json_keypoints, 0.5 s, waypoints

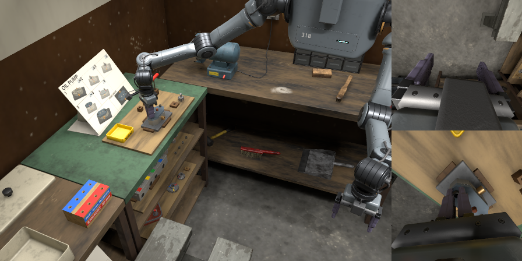R 360 -695 91, 0 0 -100, -42 -91 0, 11. L 579 276 162, 0 0 -100, 0 -100 0, 94. Base. Camera 1337 219 1044, -65 -43 -63, -52 85 -5
{"right": {"points": [360.3, -695.1, 210.6, 366.5, -681.0, 90.6, 353.3, -709.4, 90.7]}, "left": {"points": [578.9, 276.1, 282.1, 578.9, 219.1, 162.1, 578.9, 333.1, 162.1]}, "base": [0.0, 0.0, 0.000]}

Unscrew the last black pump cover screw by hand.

{"right": {"points": [360.6, -695.8, 213.4, 360.5, -685.8, 93.4, 360.4, -705.8, 93.4]}, "left": {"points": [578.9, 276.0, 282.1, 578.9, 219.0, 162.1, 578.9, 333.0, 162.1]}, "base": [0.1, 0.0, 0.000]}
